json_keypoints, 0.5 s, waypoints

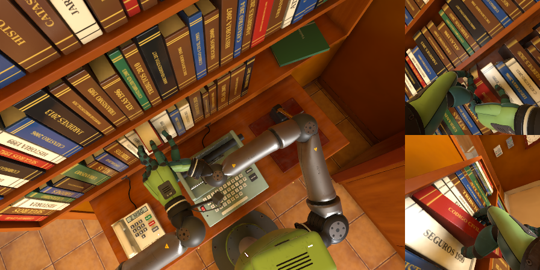R 574 115 1447, 95 1 33, 1 100 -6, 70, tips 15 4 124, 21 89 125, 4 89 125, -12 90 122, -27 92 108. L 498 132 1489, 74 -2 -67, -67 1 -74, 0, tips 33 -78 95, 29 -108 122, 5 -40 64, -10 -38 59, -22 -37 55. Camera 264 84 2252, 28 -13 -95, -56 -83 -6
{"right": {"points": [460.2, 114.3, 1408.1, 573.1, 70.2, 1449.6, 574.1, 160.0, 1444.6], "thumb": [14.8, 4.4, 124.1], "index": [21.1, 89.2, 125.4], "middle": [4.1, 89.3, 125.3], "ring": [-12.4, 89.8, 121.7], "little": [-27.2, 91.8, 108.1]}, "left": {"points": [408.9, 134.5, 1569.6, 491.5, 131.8, 1482.0, 504.8, 131.6, 1496.9], "thumb": [33.0, -77.7, 94.5], "index": [28.8, -107.5, 121.9], "middle": [5.4, -40.4, 63.8], "ring": [-9.7, -37.6, 58.7], "little": [-22.0, -37.4, 54.8]}}

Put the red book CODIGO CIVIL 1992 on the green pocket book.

{"right": {"points": [462.2, 115.7, 1407.0, 575.2, 80.2, 1448.0, 576.1, 152.8, 1443.9], "thumb": [14.8, 15.4, 124.1], "index": [21.1, 79.2, 125.4], "middle": [4.1, 79.3, 125.3], "ring": [-12.4, 79.8, 121.7], "little": [-27.2, 78.8, 109.1]}, "left": {"points": [414.4, 133.9, 1564.0, 494.2, 132.4, 1473.8, 508.0, 132.0, 1488.3], "index": [26.8, -92.2, 126.8], "middle": [5.4, -40.0, 64.4], "ring": [-9.4, -38.1, 58.3], "little": [-21.2, -37.0, 54.8]}}
